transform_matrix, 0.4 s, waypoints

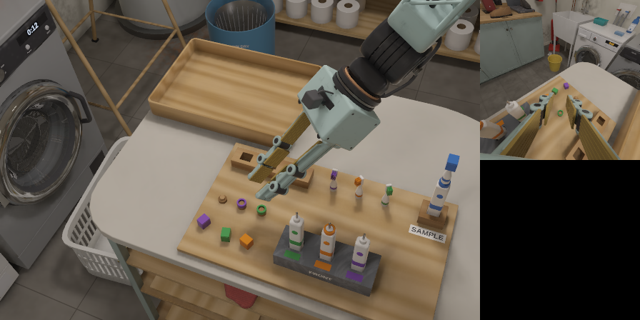R 885 171 1011, 52 46 -72, 65 -76 -1, 35. Camera 629 723 1839, 30 -55 -78, -91 -40 -8
matrix: 0.554 0.653 0.517 0.885 0.468 -0.758 0.455 0.171 0.689 -0.010 -0.725 1.011; gripper: 0.035

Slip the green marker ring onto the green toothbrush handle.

matrix: 0.546 0.642 0.539 0.894 0.455 -0.767 0.452 0.168 0.704 -0.002 -0.711 0.929
